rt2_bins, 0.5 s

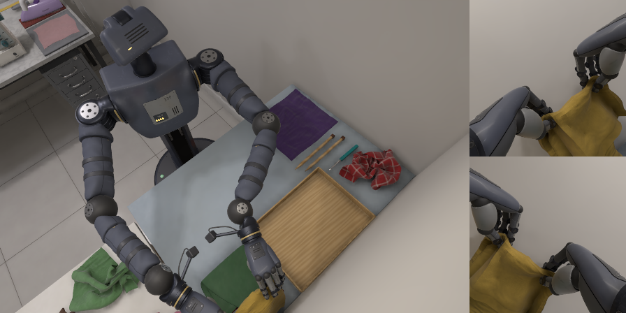R 849 -103 1013, 62 35 -70, 62 33 71, 4, tips 15 38 125, 22 56 127, 5 57 127, -13 47 122, -28 49 109. L 825 15 1014, 71 -8 -70, -70 6 -71, 0, tips 15 -38 124, 22 -53 126, 3 -53 127, -13 -47 122, -27 -49 109. Base. Camera 844 -22 1835, -45 17 -88, 47 88 -8

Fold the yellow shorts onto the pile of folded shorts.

0 133 130 123 127 127 128 255 128 128 128 128 128 128 128 128 128 128 128 128 128 128 128 133 130 123 129 127 129 255 128 128 128 128 128 128 128 128 128 128 128 128 128 128 128 128 128 128
